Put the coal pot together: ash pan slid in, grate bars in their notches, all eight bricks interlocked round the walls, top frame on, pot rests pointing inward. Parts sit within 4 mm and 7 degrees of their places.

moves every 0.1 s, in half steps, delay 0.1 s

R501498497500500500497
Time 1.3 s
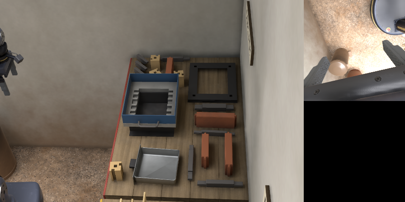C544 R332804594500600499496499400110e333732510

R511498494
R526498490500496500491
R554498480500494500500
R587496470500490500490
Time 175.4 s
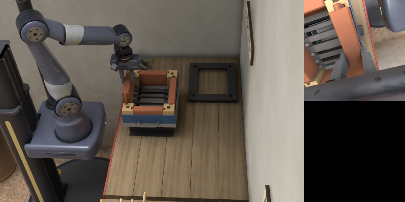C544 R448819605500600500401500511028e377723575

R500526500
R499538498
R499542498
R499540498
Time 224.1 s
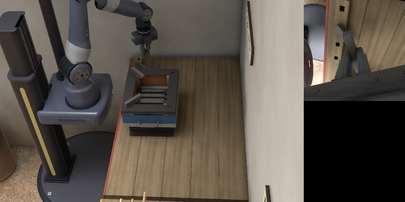C544 R464839673496600501594503533014e411726639

R542438399497568499500
R544440399497568497500
R542444399497566497500
R543448397497566499500
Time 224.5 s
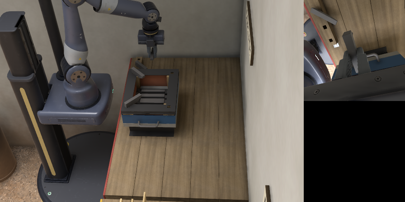C544 R473826652498600501599502483014e404724631

R544456399499566498500
R542468401499564498500
R537484410497558499500
R529500434497542499500
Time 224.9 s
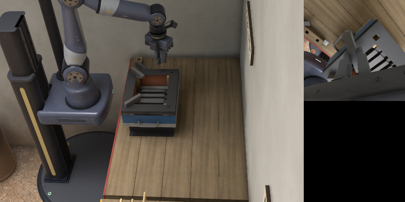C544 R482817630499600501579501439014e405724627

R519508459499528498500
R508508480
R502504493500504500500
hold
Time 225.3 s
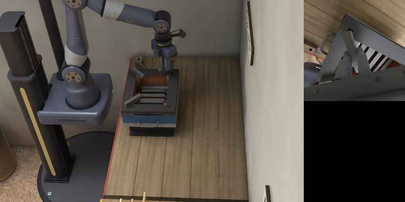C544 R486818620500600500563500422014e409725626

hold
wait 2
R498500501
R498504501
R498508501
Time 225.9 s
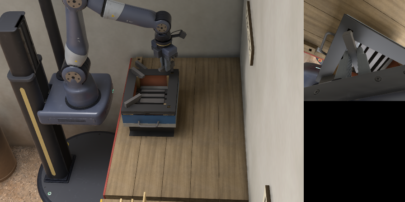C544 R486818620500600500563500422014e409725626

R500510500
R500510500
R500510500
R498510501
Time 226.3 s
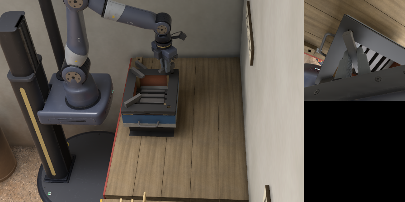C544 R487820620500600500563500422014e410725626

R497510499
R499510498
R499510498
R500510500
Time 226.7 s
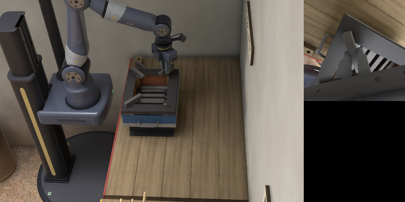C544 R486823620500600500563500422014e411725626

R500508500
R500508500
R500510500
R500510500
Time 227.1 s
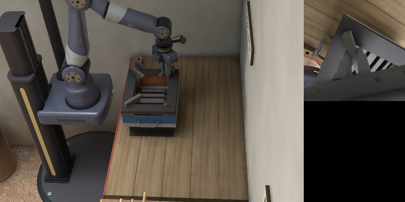C544 R487825620500600500563500422014e412726625

R500510500
R500508500
R500506500
R500498500
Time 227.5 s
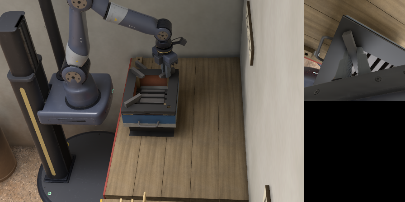C544 R487827620500600500563500422014e414726625

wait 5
R500498500500500500510
R500500500
hold
hold
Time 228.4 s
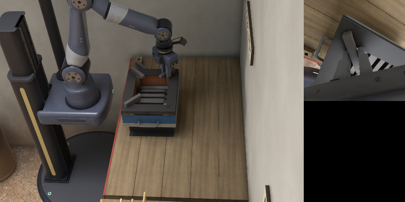C544 R487827621499600500563500422022e414726625

hold
R499490498
R499474498
R495454504500504500500
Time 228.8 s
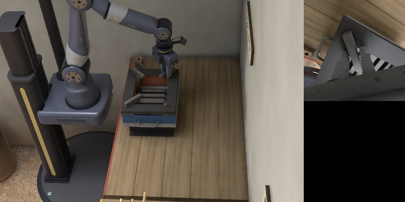C544 R487826620499600500563500422024e413726626

R491440510500508500505
R481456530502524499500
R469494556502544499508
R459522575501558502500
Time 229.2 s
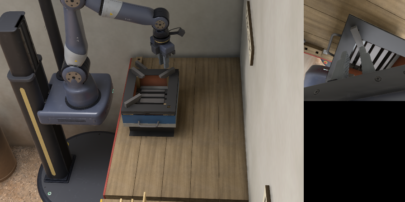C544 R484816625500600501552500414024e407724626

R455534580501562502500
R454542583503564501500
R453548586503568501500
R454556583503568501500
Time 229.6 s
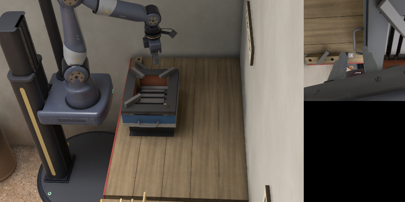C544 R475825643499600501507501400032e403724629

R454562583503568501500
R454564583503566501500
R455566585501566504500
R456566582501566504500
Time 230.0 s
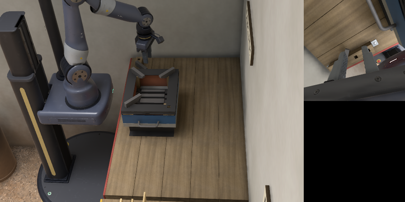C544 R465838662499600501458501409032e405724633

R459562579503564501500
R465550562503550501500
R477532541503534501500
R487516522503518501500
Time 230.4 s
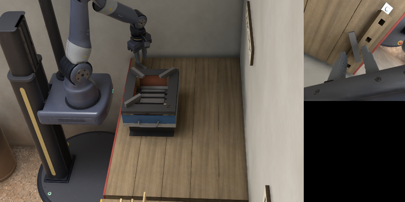C544 R457850677498600502425500434032e412727642

R495506508
R500502500500502500500
hold
hold
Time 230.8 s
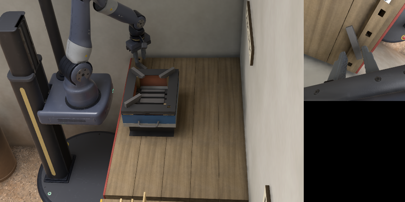C544 R456852679498600502422500438032e413728645

R499500498
R499508496501498502500
R497520497499498503500
R497532497
R497538497
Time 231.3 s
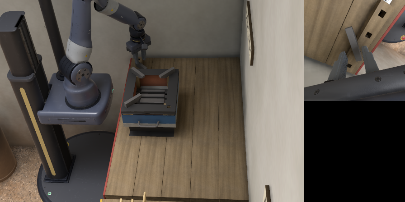C544 R455854679497600502422499437032e415728646

R497532499500498500500
R499524498
R499512498
hold
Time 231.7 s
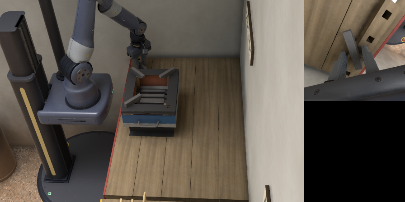C544 R455861679497600502423499437032e420731650

hold
R499500498500500500468
hold
hold
hold
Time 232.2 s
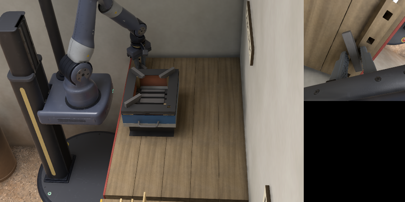C544 R455862679497600502423499437022e421731650

hold
hold
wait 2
R499482498
R499464498
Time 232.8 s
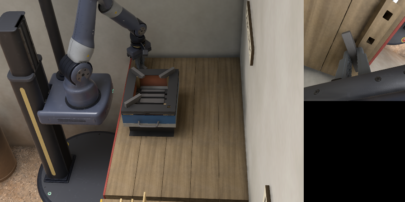C544 R455862679497600501423499437014e421731650

R501438491500494500500
R506420481500484500500
R512418457502464499500
R517428436502444499500
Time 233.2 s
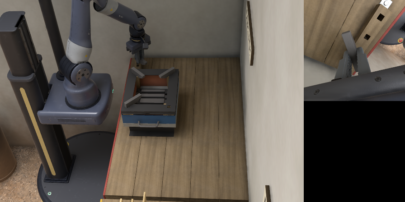C544 R456849677497600502426499432014e412727643

R521432424501434497500
R521434424499434498500
R522436426499434498500
R522436426499434498500
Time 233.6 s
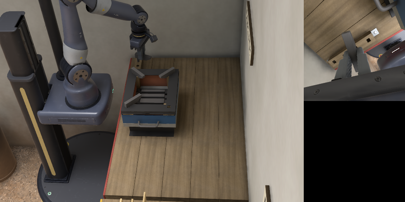C544 R460834662497600502464501407014e401724632

R523434423499432498500
R524436425499432498500
R522444426499434498500
R521452424499432498500
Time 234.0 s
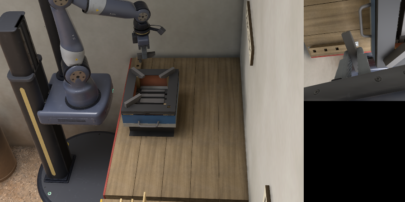C544 R465820646498600501513502401014e392723627

R524462425499432498500
R524470425500432500500
R524480425500434500500
R523490423499432498500
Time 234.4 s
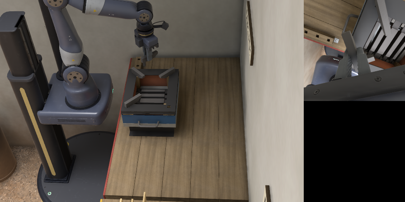C544 R469811630498600501559502420014e391723627

R524500425499432498500
R524506425499432498500
R523510423499432498500
R522510426499434498500
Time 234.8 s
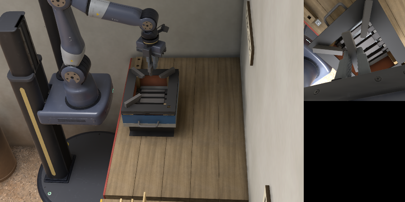C544 R474811614498600501591502459014e396723626

R522510426499434498500
R522508426499434498500
R522508426499432498500
R522510428499432498500
